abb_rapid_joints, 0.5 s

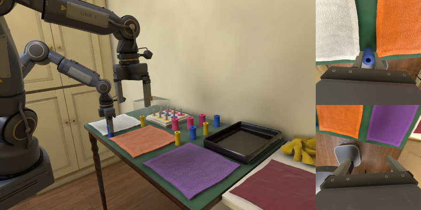R joints -17 0 -44 96 -18 75 -23, 339 -438 259, 0 0 -100, 0 -100 0, 110. L joints -36 66 -2 71 -17 56 20, 488 -113 42, 0 0 -100, -45 -89 0, 31. Torso joints 494. Base. Camera -112 -876 412, 77 58 -27, 58 -81 -7
T_ROB_R: MoveAbsJ [-16.8,0.1,-43.6,96.0,-18.3,75.4,-23.4], vmax, fine, tool0;
T_ROB_R: g_MoveTo 110.0;
T_ROB_L: MoveAbsJ [-36.4,65.5,-2.0,71.2,-17.5,56.2,20.0], vmax, fine, tool0;
T_ROB_L: g_MoveTo 30.7;
Set_torso [493.8];
Set_base [0.0,0.0,0.0];

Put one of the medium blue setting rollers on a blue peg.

T_ROB_L: MoveAbsJ [-36.7,64.1,-1.9,70.9,-17.2,58.1,19.7], vmax, fine, tool0;
T_ROB_L: g_MoveTo 27.8;
